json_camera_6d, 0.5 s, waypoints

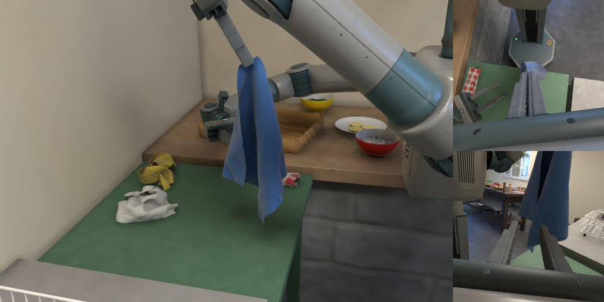R 56 -12 1231, 39 38 -84, -92 18 -34, 40. L 44 -198 1001, 51 80 33, -1 38 -92, 2. Base. Camera 694, -4 -92 -39
{"right": {"position": [0.056, -0.012, 1.231], "rotation": [-0.026, -0.907, -0.421, -0.922, 0.185, -0.340], "gripper": 0.040}, "left": {"position": [0.044, -0.198, 1.001], "rotation": [0.861, -0.466, -0.204, -0.011, 0.384, -0.923], "gripper": 0.002}, "base": [0.000, 0.000, 0.000]}

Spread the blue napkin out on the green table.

{"right": {"position": [0.058, -0.019, 1.248], "rotation": [-0.028, -0.905, -0.425, -0.955, 0.150, -0.256], "gripper": 0.040}, "left": {"position": [0.040, -0.203, 0.999], "rotation": [0.813, -0.578, 0.065, 0.320, 0.351, -0.880], "gripper": 0.000}, "base": [0.000, 0.000, 0.000]}
